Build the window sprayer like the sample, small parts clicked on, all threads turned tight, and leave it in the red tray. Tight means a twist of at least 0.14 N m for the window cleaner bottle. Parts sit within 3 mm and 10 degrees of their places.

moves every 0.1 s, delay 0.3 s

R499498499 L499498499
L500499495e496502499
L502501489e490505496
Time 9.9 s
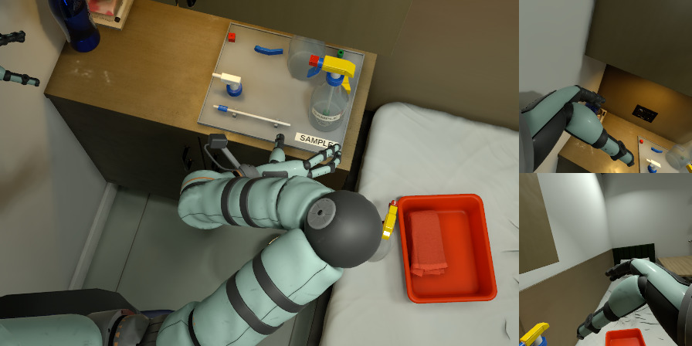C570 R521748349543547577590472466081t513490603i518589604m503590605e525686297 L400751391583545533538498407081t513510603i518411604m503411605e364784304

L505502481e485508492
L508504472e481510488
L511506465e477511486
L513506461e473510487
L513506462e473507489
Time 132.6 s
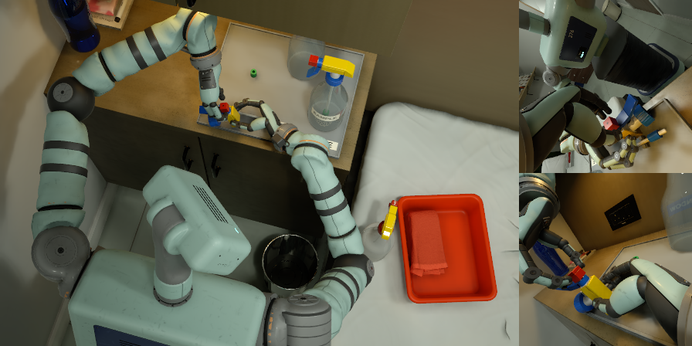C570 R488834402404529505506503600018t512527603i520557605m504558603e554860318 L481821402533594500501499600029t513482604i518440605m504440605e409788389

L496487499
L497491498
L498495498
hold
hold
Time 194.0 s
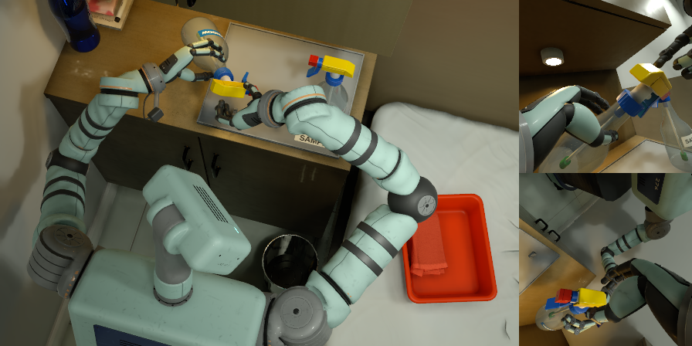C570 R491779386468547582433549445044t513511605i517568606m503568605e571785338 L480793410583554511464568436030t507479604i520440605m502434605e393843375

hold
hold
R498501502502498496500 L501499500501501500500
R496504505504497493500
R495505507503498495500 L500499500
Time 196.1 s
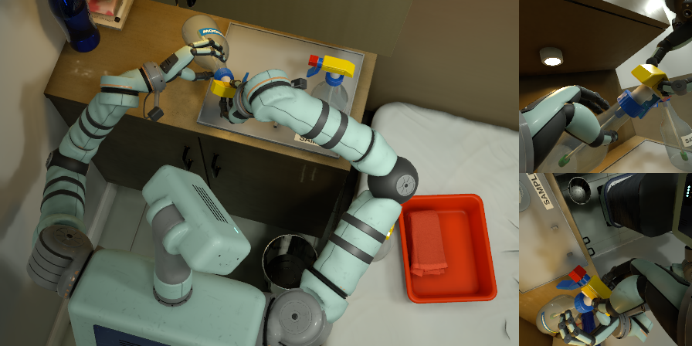C570 R488782392469547583470578445018t513527604i520557605m503557604e562779343 L480793411583554510463568437030t507479604i520440605m502434605e393843375

hold
Rt502529485
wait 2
R500498498497505508500
R500498498493511519500 L499499499501500500500
R500499498489516529500
R500498499487521537500
R500498500486523540500
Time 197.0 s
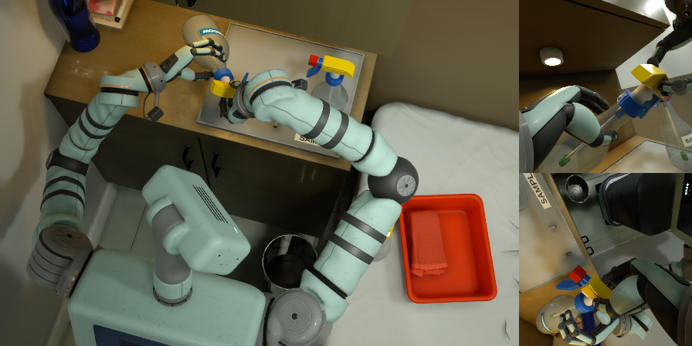C570 R488782392469547583464575444018t512527603i519557605m504558604e563779343 L480793411583554510463568437030t507479604i520440605m502434605e393843375

R500498499485522540500
R499498499485523540500 L500499498
R499498500486523540500
R500498500486522539500e509535488
R500498500486521538500
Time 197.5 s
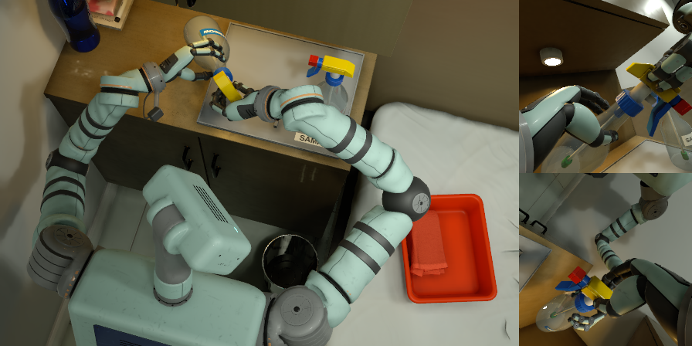C570 R488783392470548583412518457018t511527603i519557605m504558604e572795338 L480793411583554510463569438030t507479604i520440605m502434605e393844375

R499499500487521537500e494540499
R499499500487521537500
R500498500486522538500e468554512 L499498499501501500500
R500498500486522538500
R500498500486522537500
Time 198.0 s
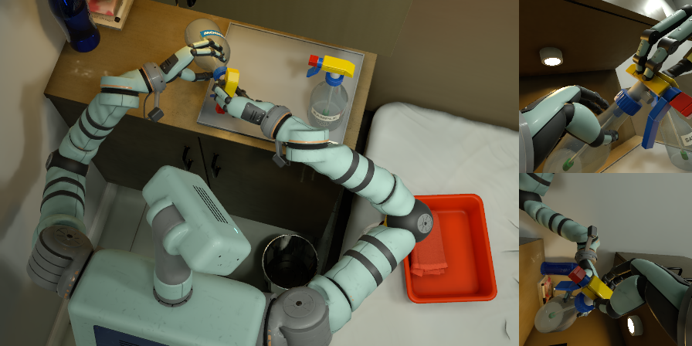C570 R488782392469548582417445502018t511527603i519557605m504558603e576814333 L480793411583554510463569438030t508479604i520440605m502434605e393844374

R500498500486523537500
R501498500486523537500
R501499500486522536500e433522510
R500499499488518529500e453508508
R499499498492513521500e474498507
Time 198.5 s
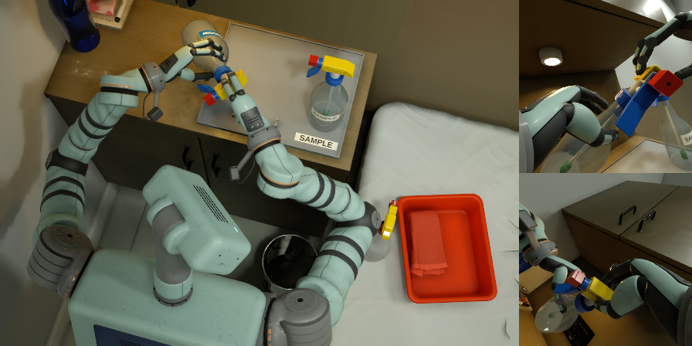C570 R488782393468548581482412545018t508527603i519556604m504559604e552839341 L480793411583555510462569438030t509479604i520439605m502434605e393844375

R500499498496507511500t515528487
R501499499498503503500t518528487i498488495
hold
Ri499488495m499488496
Lt504481494i499511497m501511497
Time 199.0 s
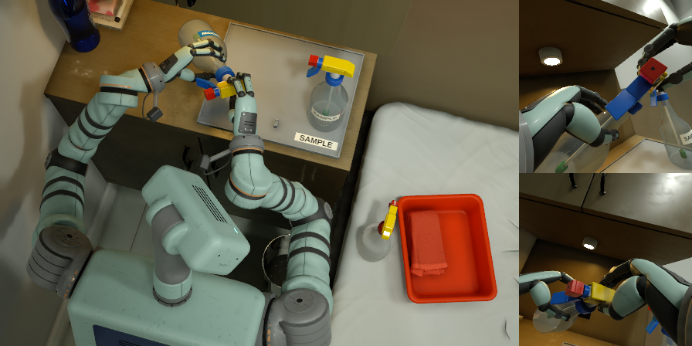C570 R488782393467547582536426557017t503527602i519553604m505560604e530844345 L480793411583555510462569438030t509478604i520438605m502434605e393844375

Lt502494499i500504499m500504499
Lt500501500i500499500m500499500
R500498499 L499497498t499501500i500499500m500499500
Lt500501500i500498500m500499500
Rt506528486i497484494 L496495498t500502500i500498500m500497500
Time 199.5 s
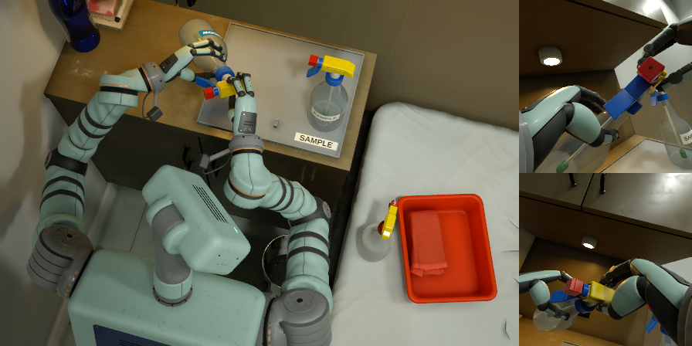C570 R488782393468548582536426557018t505527603i521553604m506560604e529844345 L480793411583555510462569438031t509479604i520438605m502433606e392843375

Rt501528486m500491497 L491492497t501507500i500495500m500494500
Rt498528486 L484488497t502514500i499490500m501490499e491495500
Rt498528486i498485495 L480485496t503516500i498488500m501489499e488493501
Rt499528486m499489496 L482486496i498492500m501493500e488492501
Rt503527487i498485495m499487495 L488490497t502506500m501499500
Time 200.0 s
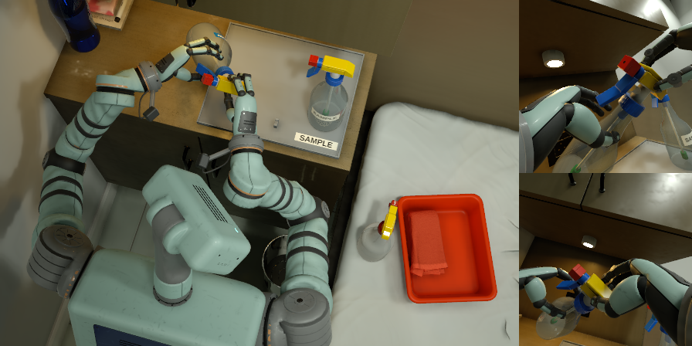C570 R488782393468548581536427558018t515527603i521557605m505557603e529843345 L477792410583554510462569438038t509482604i520434605m502430606e391843375

L495494498m501503500
hold
Lm500502500
hold
L500498498
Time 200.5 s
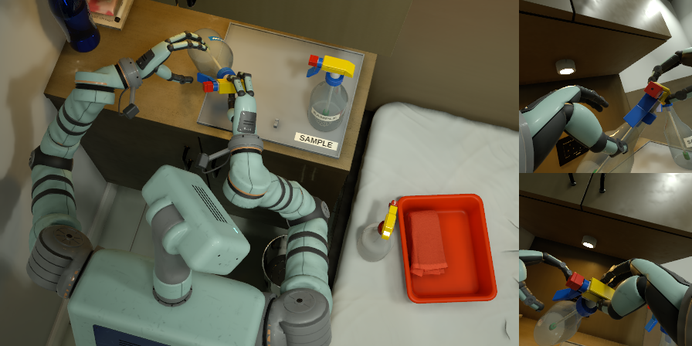C570 R488782393468548581536427558018t506529602i521556605m504561604e529843345 L469787409583554510462569438063t512498604i518424605m503421605e385839375

hold
hold
hold
hold
R511498496500496503500e514503496
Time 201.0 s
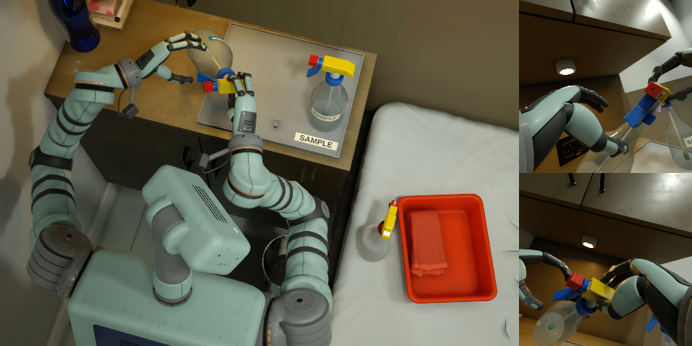C570 R488782393468548581536427558018t506529602i521556605m504561604e529843345 L469786409583554510462569438062t512498604i518424605m503423605e385839375

R523497492499492506500e524507491
R539496487499488509500e534511484
R550495482498484510500e543513476
R558496479497482510500e548511471
R561496477497482510500
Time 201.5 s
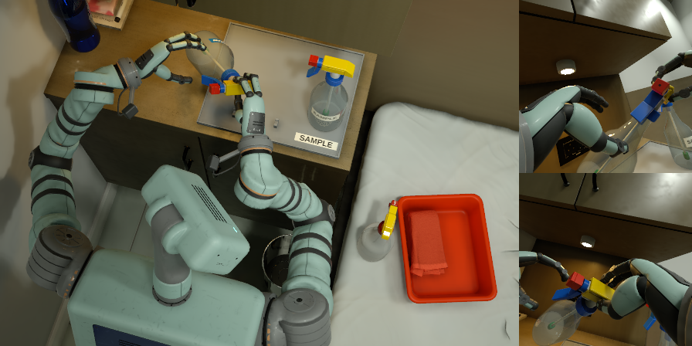C570 R493782392461548579536429561018t506529602i521556605m504561604e533845344 L469786409583554510462569438062t512498604i518424605m503423605e385839375

R562497476496484509500
R561498475495487506500e540501465
R560499475494489504500e535497467
R559500475493491502500e534493466
R559502474493493499500e532489465
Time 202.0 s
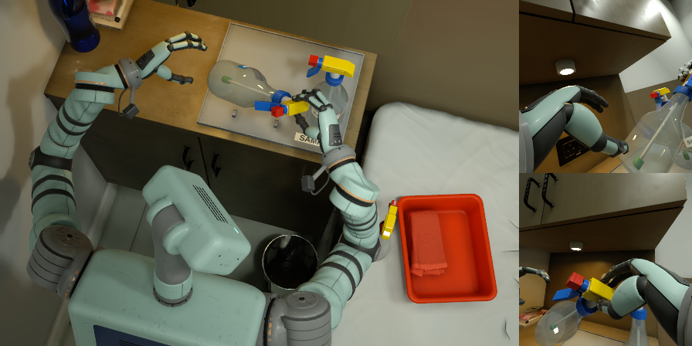C570 R523781380430542558526439575018t506529602i521556605m504561604e560849327 L469786409583554510462569438062t512498604i518424605m503423605e385839375

R559503473492496497500e530486465
R558505473491500495500e529482464
R557506473490502492500e526479462
R556508473488505490500e523476462
R556509473487509488500e519475463
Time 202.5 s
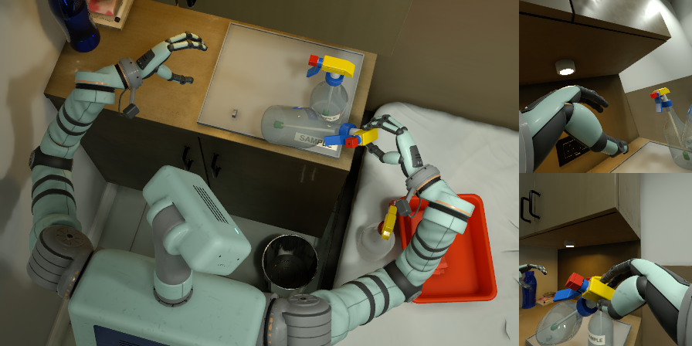C570 R556782365422547541515450585018t506529602i521556605m504561604e579844307 L470786409583554510462569438062t512498604i518424605m503423605e385839375

R556511473486512487500e516476465
R555512474485515485500e512477469
R554514475484518483500e508479473
R554515476483521482500e505482478
R554517476482525481500e503488484
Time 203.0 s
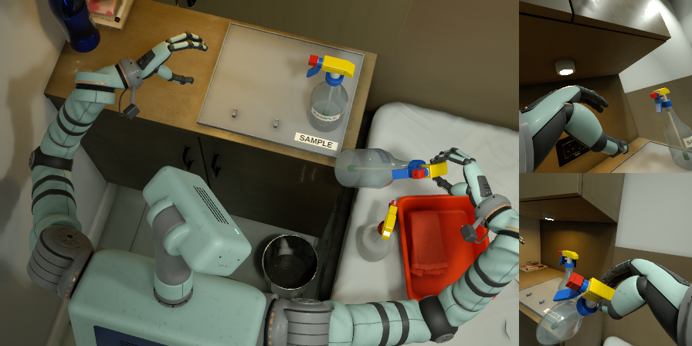C570 R588787350438569537518466592018t506529602i521556605m504561604e592831286 L470786409583554510462569438062t512498604i518424605m503423605e385839375

R552519478481527481500e501494491
R547522481482527482500e499502497
R540526484485525484500e497511502
R528532489488519489500e494523506
R517538493492512493500
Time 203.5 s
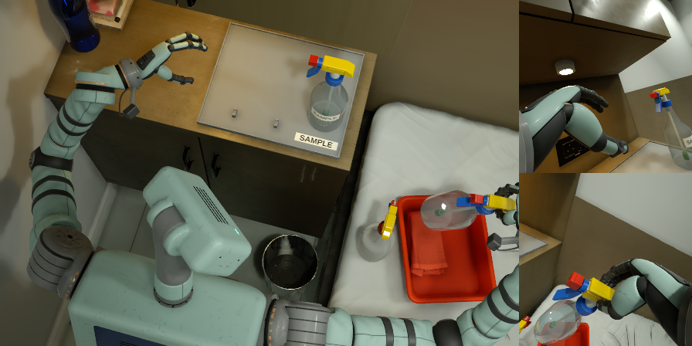C570 R619797337479593529547484587018t506529602i521556605m504561604e594822275 L470786409583554510462569438062t512498604i518424605m503423605e385839375

R509543497496507496500
R502546499e481540509
R499546499e478540510
R498545499e477536509
R498543499e477532506
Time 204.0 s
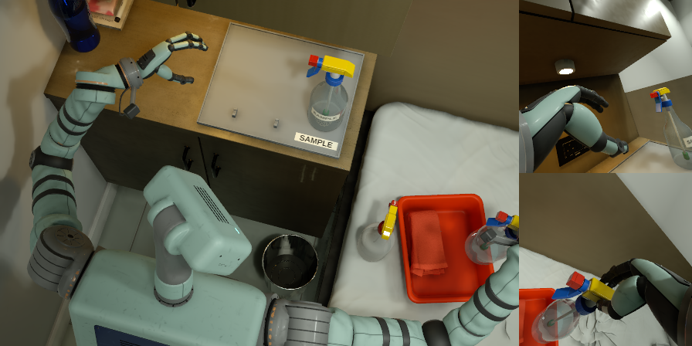C570 R634816331503599515569487572018t506529602i521556605m504561604e590835276 L470786409583554510462569438062t512498604i518424605m503423605e385839375

R499538500e479526505
R499528500e484518504
R499518499e489511502
R499508499
hold
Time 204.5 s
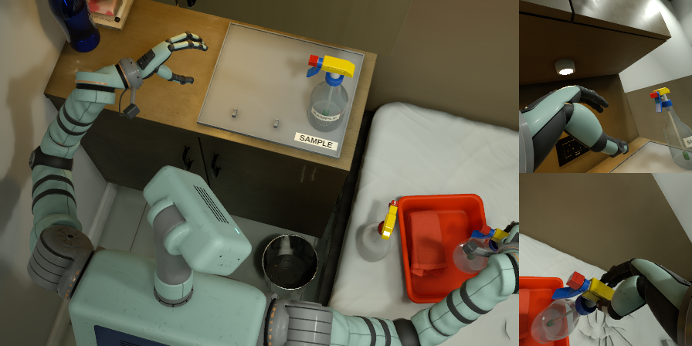C570 R634842331503599514569487571018t506529602i521556605m504561604e577854279 L470786409583554510462569438062t512498604i518424605m503423605e385839375

hold
hold
hold
hold
R498496500
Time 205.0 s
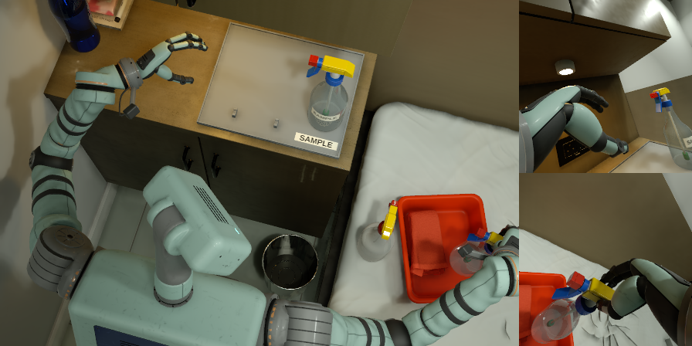C570 R634847331503599514569488571018t506529602i521556605m504561604e574857279 L470786409583554510462569438062t512498604i518424605m503423605e385839375

hold
hold
hold
hold
hold
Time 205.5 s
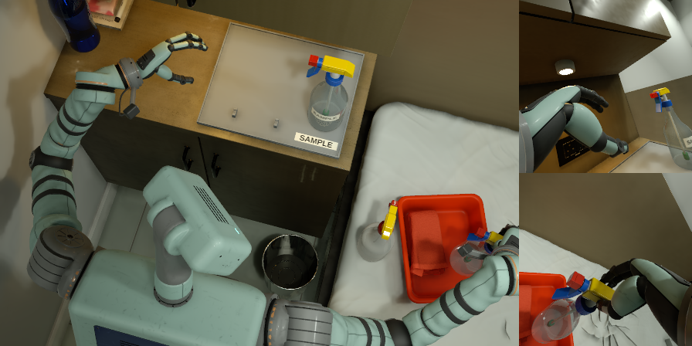C570 R634847331503599514569488571018t506529602i521556605m504561604e574857279 L470786409583554510462569438062t512498604i518424605m503423605e385839375

hold
R499502498499500499500
R500507496
R500513494498500499500
R500518492498500499500
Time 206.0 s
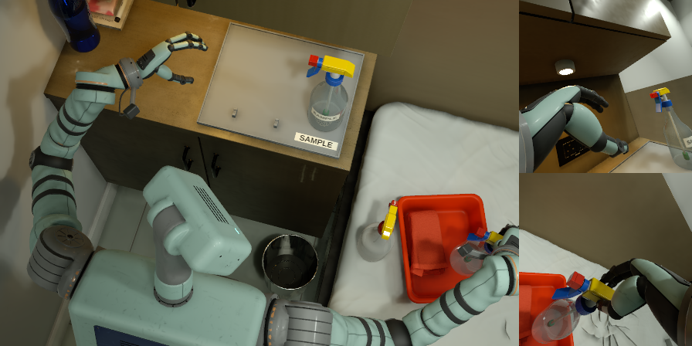C570 R634847332503599514569488571018t506529602i521556605m504561604e575857279 L470786409583554510462569438062t512498604i518424605m503423605e385839375

R501520493498500499500
R501518494e490508501
R501517495499500500500
R500516497
R500514498
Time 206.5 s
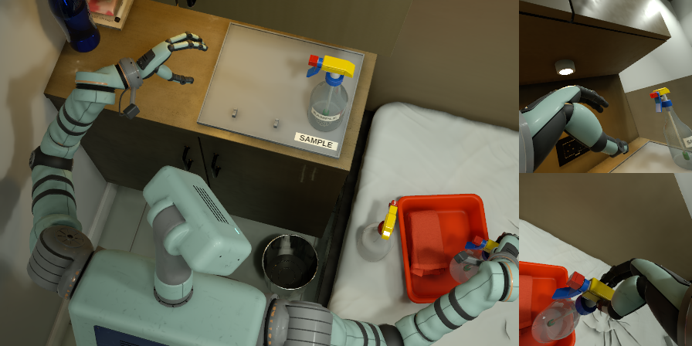C570 R635856329505599511569489572018t506529602i521556605m504561604e570861277 L470786409583554510462569438062t512498604i518424605m503423605e385839375

R500512498
R500510498
R499508499
R499505499
R499502499
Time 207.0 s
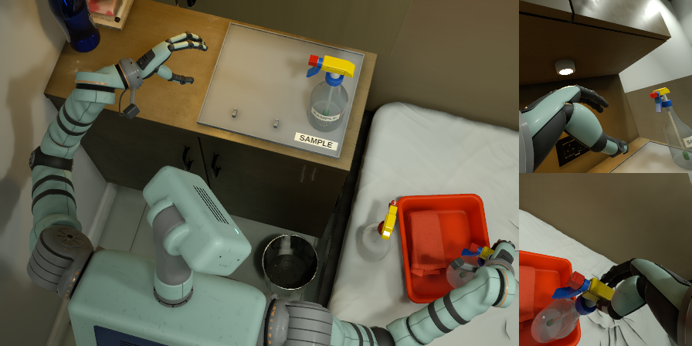C570 R635866327505599510569490572018t506529602i521556605m504561604e566865276 L470786409583554510462569438062t512498604i518424605m503423605e385839375

hold
hold
hold
Rt505513496i499493498m500493498
Rt500499500i500499500m500499500
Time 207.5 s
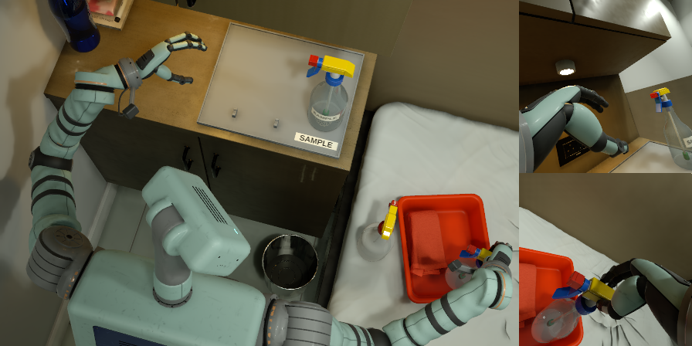C570 R635868327505599510569489572018t506529602i521556605m504561604e564866275 L469786409583554510462569438062t512498604i518424605m503423605e385839375

Ri500501500m500501500
Rt500499500i500502500m500501500
Rt500499500i500502500m500502500
Rt500498500i500503500m500502500
Rt502486501i499509500m499509500
Rt504481502i498514501m499514501
Rt505483502m499511501
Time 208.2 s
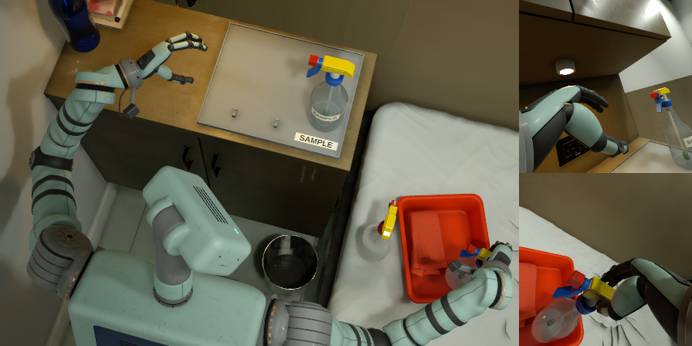C570 R635869327505599510569489572023t506526602i521559605m505563605e564866275 L470786409583554510462569438062t512498604i518424605m503423605e385839375

Ri498506500m500504500
Rm500499500
Rt501498500m500497500
Rt501499500i499500500
Rt501500500
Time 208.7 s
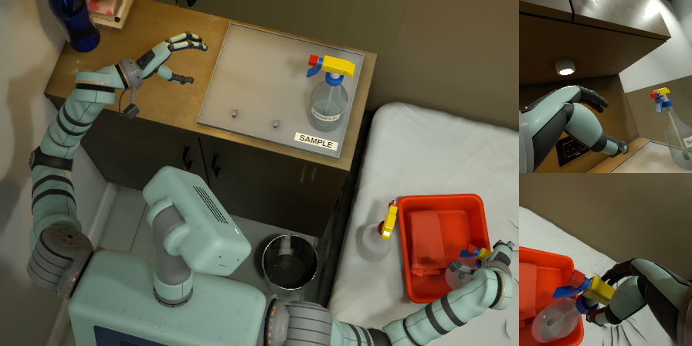C570 R635869327505599510569490572055t511507605i519573606m504576605e564866275 L470786409583554510462569438062t512498604i518424605m503423605e385839375

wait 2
R499496500
R499493500
R499487499
R499482499e507495505
R497477498e508495505
R492473495
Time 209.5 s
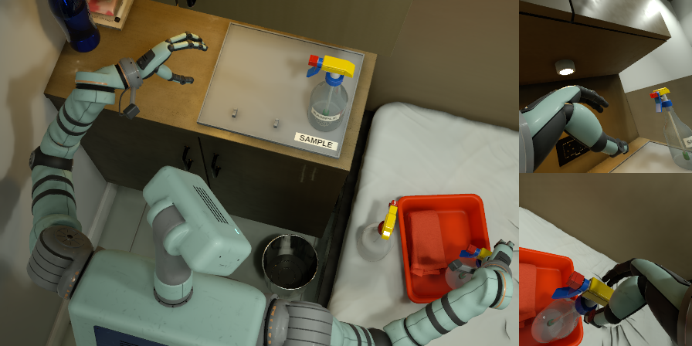C570 R635868327505599510569489572055t512506605i518573605m504573606e565865275 L470786409583554510462569438062t512498604i518424605m503423605e385839375

R486470492
R482468490
R482472490
R486479492e505494493
R492487495e504496497
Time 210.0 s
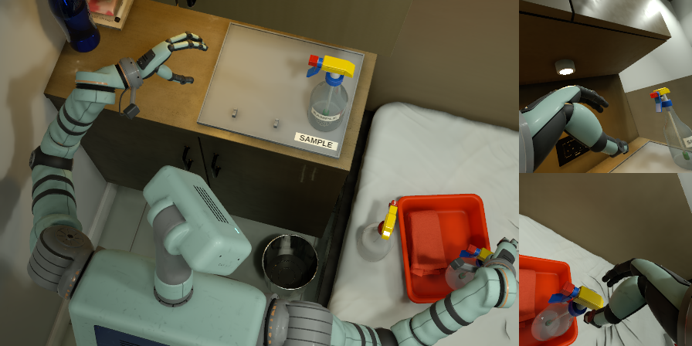C570 R632856325505599510569489572055t512506605i518573605m504573606e569862275 L470786409583554510462569438062t512498604i518424605m503423605e385839375

Re502498500
R498498499
R499498499
hold
hold
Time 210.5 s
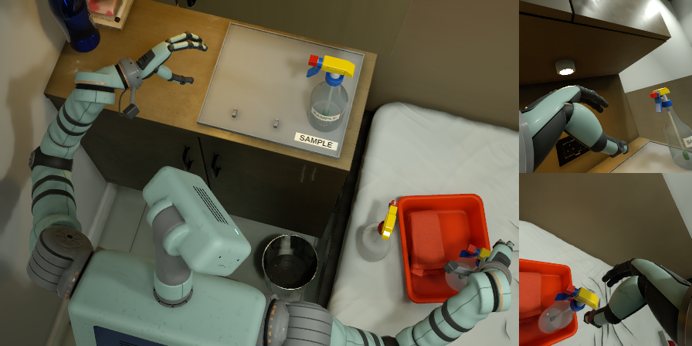C570 R626847322505599510569489572055t512506605i518573605m504573606e571860270 L470786409583554510462569438062t512498604i518424605m503423605e385839375

hold
hold
hold
hold
hold
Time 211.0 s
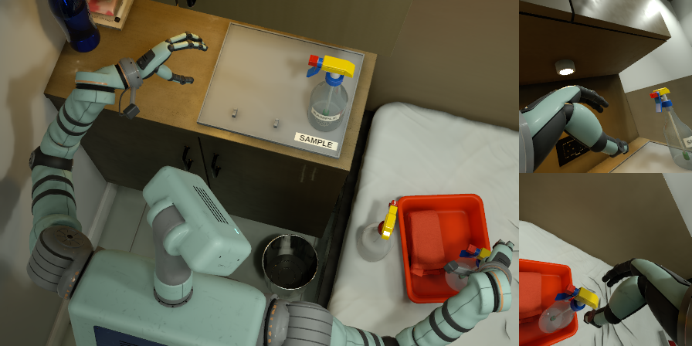C570 R626847322505599510569490572055t512506605i518573605m504573606e571860270 L470786409583554510462569438062t512498604i518424605m503423605e385839375

hold
hold
hold
hold
hold
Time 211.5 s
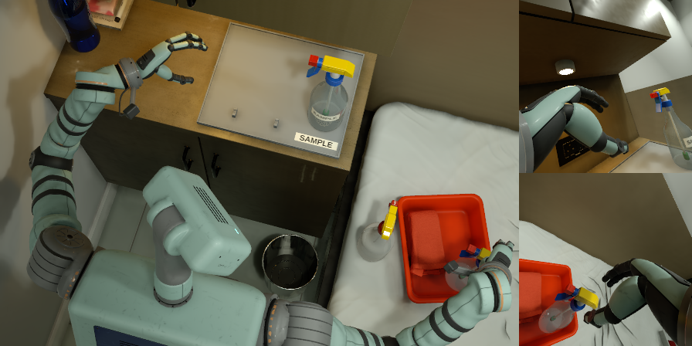C570 R626847322505599510569490572055t512506605i518573605m504573606e571860270 L470786409583554510462569438062t512498604i518424605m503423605e385839375

done
